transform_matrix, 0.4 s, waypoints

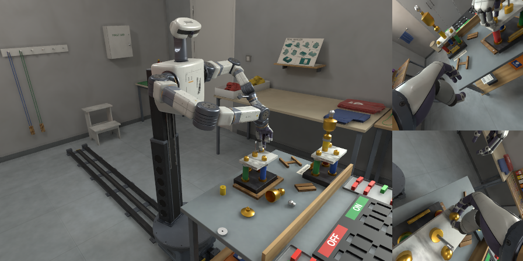R 516 30 172, 17 -19 -97, -14 97 -21, 18, tips 15 29 124, 24 63 126, 6 63 125, -10 40 59, -21 40 54. L 401 300 202, 0 0 -100, -97 26 0, 35, tips 15 -22 124, 24 -72 125, 6 -72 126, -10 -40 66, -21 -39 60. Base. Camera 870 -1145 775, -50 78 -38, 85 53 -3
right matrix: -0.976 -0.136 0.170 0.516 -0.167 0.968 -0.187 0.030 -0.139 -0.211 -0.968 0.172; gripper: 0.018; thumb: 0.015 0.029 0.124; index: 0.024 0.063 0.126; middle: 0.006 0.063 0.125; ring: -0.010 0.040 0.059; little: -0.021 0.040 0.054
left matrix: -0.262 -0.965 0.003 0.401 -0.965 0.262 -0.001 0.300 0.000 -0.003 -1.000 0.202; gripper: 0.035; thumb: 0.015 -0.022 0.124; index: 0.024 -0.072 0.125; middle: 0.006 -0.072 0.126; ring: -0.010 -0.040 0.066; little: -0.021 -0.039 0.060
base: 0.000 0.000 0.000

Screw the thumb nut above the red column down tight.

right matrix: -0.809 0.588 -0.009 0.516 0.572 0.782 -0.247 0.030 -0.139 -0.205 -0.969 0.172; gripper: 0.004; thumb: 0.017 0.039 0.121; index: 0.023 0.057 0.124; middle: 0.006 0.057 0.123; ring: -0.010 0.041 0.058; little: -0.021 0.041 0.051
left matrix: -0.262 -0.965 0.003 0.402 -0.965 0.262 0.000 0.300 0.000 -0.003 -1.000 0.202; gripper: 0.036; thumb: 0.015 -0.021 0.124; middle: 0.006 -0.072 0.125; little: -0.021 -0.039 0.059
